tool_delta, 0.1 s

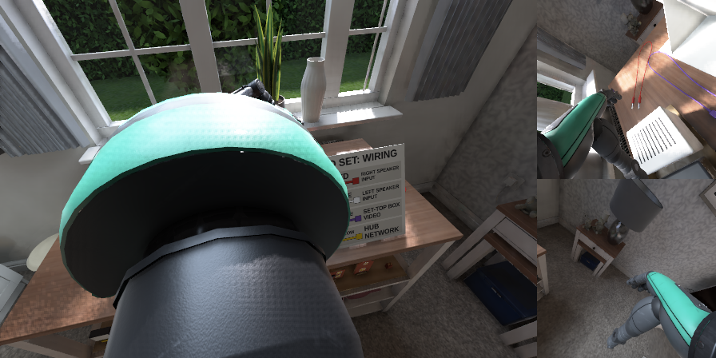R 509 271 -5, 0 100 0, 97 0 23, 96, tips 15 -12 123, 21 106 124, 4 106 125, -13 107 122, -28 104 102. L 36 438 745, -3 98 18, -99 -1 -14, 96, tips 15 29 113, 21 -122 113, 4 -122 115, -13 -123 111, -29 -119 91. Base. Head 77 41. Camera 633, -3 66 75, 100 5 0

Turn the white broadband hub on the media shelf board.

R500500500 L501504505500500500500t500500500i500500500m500500500r500500500l500499499 B500500500
